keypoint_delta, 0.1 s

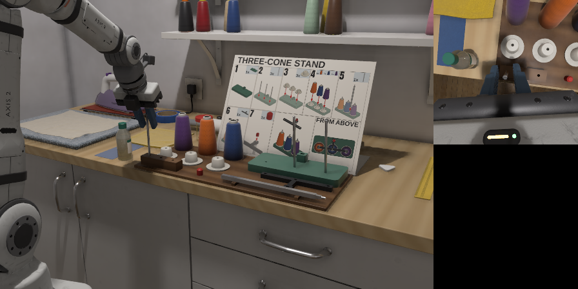R -189 296 1114, 15 90 41, 94 0 -34, 24. Camera 421, 0 31 95, 100 1 0

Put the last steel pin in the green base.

R500504500501499501501499501
